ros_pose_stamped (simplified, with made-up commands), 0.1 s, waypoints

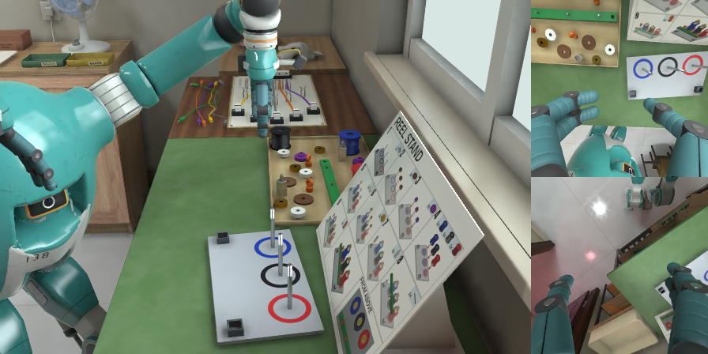R 379 -223 280, 0 0 -100, 0 100 0, 126, tips 0 -75 146, 12 74 147, -12 74 147. L 468 270 238, 0 -1 -100, 56 -83 1, 59, tips 0 42 142, 12 -34 134, -12 -34 134. Base. Camera 1009 -551 628, -49 74 -46, 84 54 -2
right_pose: {position: {x: 0.3786, y: -0.2227, z: 0.2800}, orientation: {x: 0.000, y: 1.000, z: 0.000, w: 0.001}}
right_gripper: {position: 0.1261}
right_thumb: {thumb_x: 0.0000, thumb_y: -0.0749, thumb_z: 0.1456}
right_index: {index_x: 0.0115, index_y: 0.0736, index_z: 0.1467}
right_middle: {middle_x: -0.0115, middle_y: 0.0736, middle_z: 0.1467}
left_pose: {position: {x: 0.4677, y: 0.2697, z: 0.2375}, orientation: {x: 0.956, y: 0.292, z: 0.001, w: 0.004}}
left_gripper: {position: 0.0590}
left_thumb: {thumb_x: 0.0000, thumb_y: 0.0420, thumb_z: 0.1416}
left_index: {index_x: 0.0115, index_y: -0.0342, index_z: 0.1341}
left_middle: {middle_x: -0.0115, middle_y: -0.0342, middle_z: 0.1341}
base: {forward: 0.0000, left: 0.0000, turn_left: 0.000}

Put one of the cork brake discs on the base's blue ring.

left_pose: {position: {x: 0.4744, y: 0.3138, z: 0.2105}, orientation: {x: 0.937, y: 0.350, z: 0.001, w: 0.004}}
left_gripper: {position: 0.0526}
left_thumb: {thumb_x: 0.0000, thumb_y: 0.0370, thumb_z: 0.1346}
left_index: {index_x: 0.0115, index_y: -0.0329, index_z: 0.1324}
left_middle: {middle_x: -0.0115, middle_y: -0.0329, middle_z: 0.1324}
base: {forward: -0.0005, left: 0.0002, turn_left: 0.000}
